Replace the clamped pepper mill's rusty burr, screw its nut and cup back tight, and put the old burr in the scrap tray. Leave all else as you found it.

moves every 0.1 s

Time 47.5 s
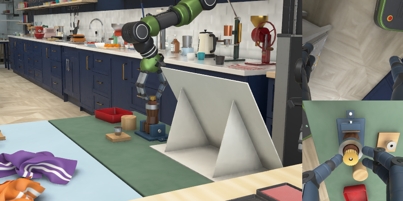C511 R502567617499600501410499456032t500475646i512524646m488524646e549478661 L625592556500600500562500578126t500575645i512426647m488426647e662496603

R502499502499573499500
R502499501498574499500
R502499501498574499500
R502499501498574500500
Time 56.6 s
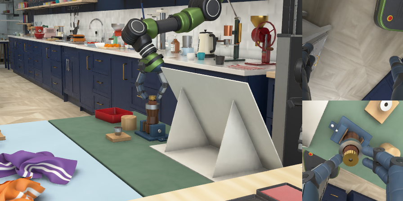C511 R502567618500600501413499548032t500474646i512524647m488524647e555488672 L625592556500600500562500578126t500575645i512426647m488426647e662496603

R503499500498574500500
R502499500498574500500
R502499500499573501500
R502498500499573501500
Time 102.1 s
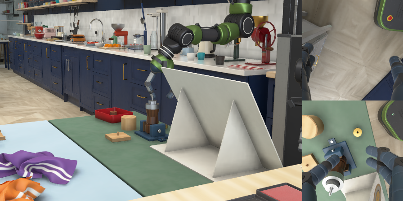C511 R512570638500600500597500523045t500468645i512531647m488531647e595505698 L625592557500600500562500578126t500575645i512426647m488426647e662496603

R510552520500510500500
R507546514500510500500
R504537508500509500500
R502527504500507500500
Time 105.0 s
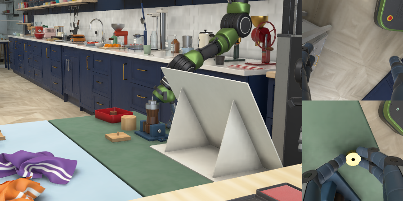C511 R514599645500600500600500508018t500481644i512515646m488517646e591505696 L625592556500600500562500578126t500575645i512426647m488426647e662496603

R501481501t500510497i500491497
R501470501500498500500
R500458500500495500500
R499448496500491500500t500511496m500489496
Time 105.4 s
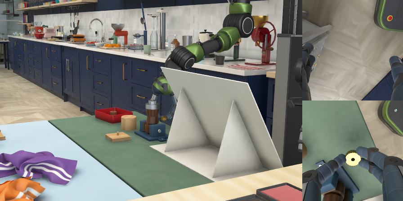C511 R514589645500600500599500511018t500481645i512515646m488516647e594505698 L625592556500600500562500578126t500575645i512426647m488426647e662496603

R496439490500487500500
R493435482500485500500t500513495i500490496m500488495
R489434474500483500500t500514495i500489496
R486441465500483500500
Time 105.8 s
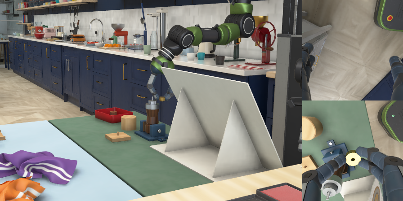C511 R511569638500600500596500527017t500481645i512514646m488516646e595505699 L625592557500600500562500578126t500575645i512426647m488426647e662496603

R483452457500483500500
R482467453500483500500
R482482454500483500500
R485496462500484499500
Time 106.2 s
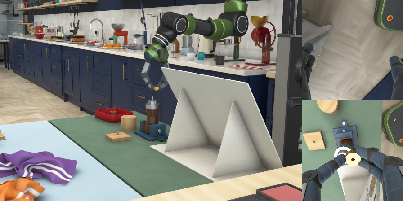C511 R505558624500600500589500545017t500481645i512514646m488516646e587504691 L625592556500600500562500578126t500575645i512426647m488426647e662496603

R489506473500486500500
R493509484499490500500
hold
R500503498
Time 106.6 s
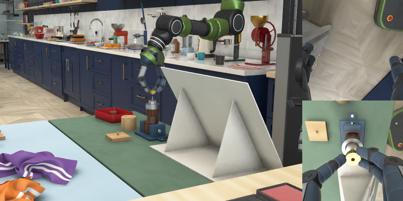C511 R503561618500600500584500555017t500481645i512514646m488516646e582502686 L625592556500600500562500578126t500575645i512426647m488426647e662496603

R501500500
hold
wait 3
R500500501
R500502501
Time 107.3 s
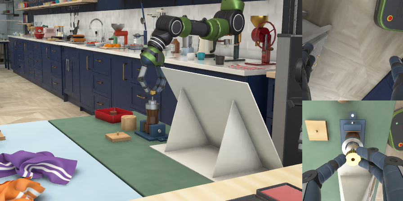C511 R503561618500600500584500555017t500481645i512514646m488516646e582502686 L625592556500600500562500578126t500575645i512426647m488426647e662496603

R500504501
R500505501
R501505501
R501506501
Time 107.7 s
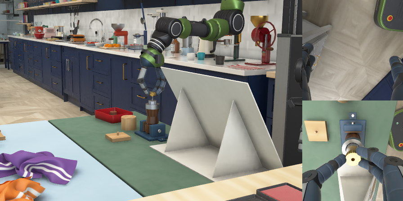C511 R502563618500600500584500555017t500481645i512514646m488516646e581502686 L625592556500600500562500578126t500575645i512426647m488426647e662496603

R501506501
R501505501
R501505501
hold
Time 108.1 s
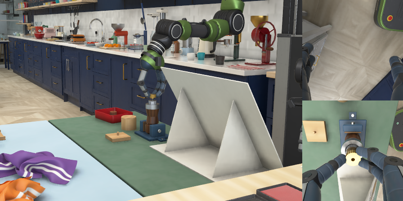C511 R503565618500600500584500555017t500481645i512514646m488516646e581502686 L625592556500600500562500578126t500575645i512426647m488426647e662496603

R501502501
hold
R500500501
hold
hold
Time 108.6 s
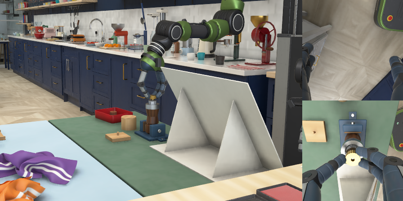C511 R503566618500600500584500555017t500481645i512514646m488516646e581502686 L625592556500600500562500578126t500575645i512426647m488426647e662496603

R501499501500511500500m500487495
R501499501500523500500
R501499500500542500500
R501499500500556500500
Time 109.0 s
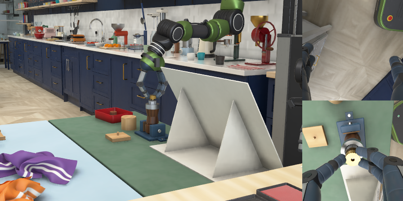C511 R503566618501600500593499536017t500481645i512514646m488516646e581501684 L625592556500600500562500578126t500575645i512426647m488426647e662496603

R501499499501566500500
R501499499501571501500
R501499499501573501500
R500499499501574501500
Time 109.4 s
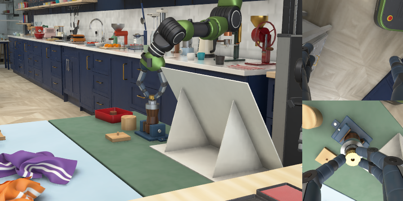C511 R503566618501600500593499462017t500481645i512514646m488516646e576498676 L625592557500600500562500578126t500575645i512426647m488426647e662496603

R500499499501574501500
R499499499501574500500
R499499499501574500500
R498499499500574500500
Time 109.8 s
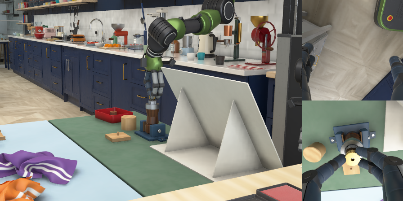C511 R503566617500600500534500406017t500481645i512514646m488515646e565489664 L625592557500600500562500578126t500575645i512426647m488426647e662496603

R498499500500574500500
R498499500500573499500
R498499501500574499500
R498499501500574499500
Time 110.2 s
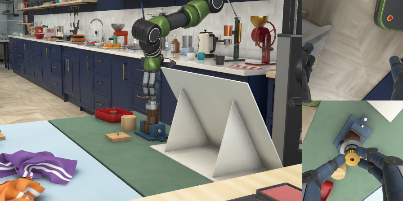C511 R503566617499600500455500411017t500480645i512513646m488515646e554480658 L625592556500600500562500578126t500575645i512426647m488426647e662496603

R498499501499574499500
R498499502499574499500
R498499502498574499500
R499499502498575499500
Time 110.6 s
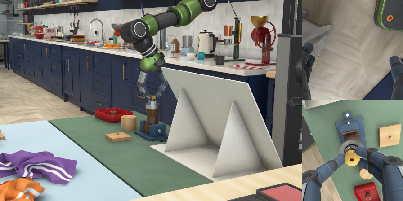C511 R503566617499600501404500473017t500480645i512513646m488514645e550480663 L625592556500600500562500578126t500575645i512426647m488426647e662496603

R499499502498575500500
R500499502498575500500
R500499502498574500500
R500499502498574500500
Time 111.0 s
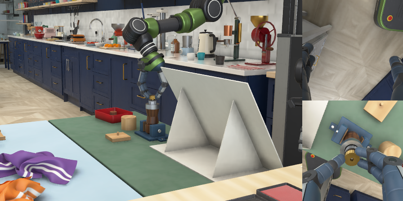C511 R502566617499600502415499553017t500479645i512513646m488514645e557490674 L625592556500600500562500578126t500575645i512426647m488426647e662497603

R501499502498574500500
R501499502498575500500
R501499502498575501500
R501499502498574501500
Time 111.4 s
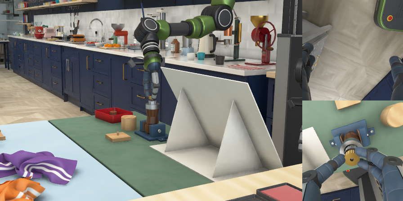C511 R503566618501600502482498598017t500479645i512513646m488514645e570498683 L625592556500600500562500578126t500575645i512426647m488426647e662496603

R501499501499571501500
R501499501499568501500
R501499500498553502500
R501499500498533502500
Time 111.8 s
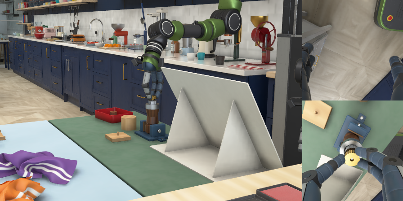C511 R503566618502600501555498584017t500480645i512513646m488514646e579501686 L625592556500600500562500578126t500575645i512426647m488426647e662496603

hold
hold
R500499500
R500499500500500501500
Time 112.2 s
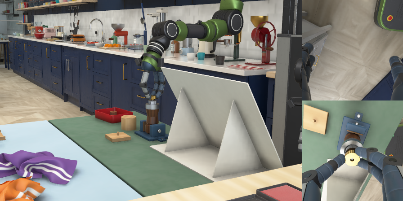C511 R503566618500600500565500576017t500480645i512513646m488515646e580502687 L625592557500600500562500578126t500575645i512426647m488426647e662496603

hold
hold
R500499500500498500500t500511496i500493497m500492497
R500499500500495500500t500503499i500498499m500497499
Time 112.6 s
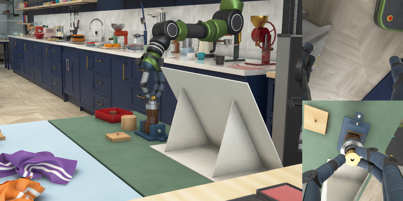C511 R503566618500600500564500577017t500480645i512514646m488516646e580502687 L625592557500600500562500578126t500575645i512426647m488426647e662496603

R500499500500485500500t500499500i500501500m500501500
R501499500500474500500t500497500i500502500m500502500
R501500501500457500500t500496500i500502500m500503500
R501500501500443500500t500495500i500504500m500505500
